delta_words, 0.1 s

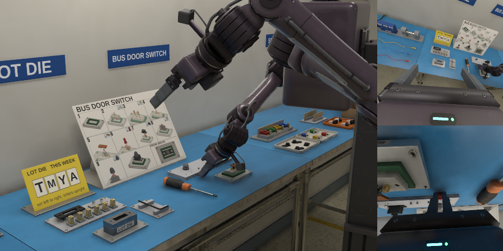R 53 588 1527, -49 79 37, -60 0 -80, 10. L -29 182 941, -55 64 53, 59 -16 79, 110. Base. Camera 1510, 0 26 97, 100 0 0

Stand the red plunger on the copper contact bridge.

R right 1 up 22 tipright 1 close 10 L right 0 tipaway 0 B500500500
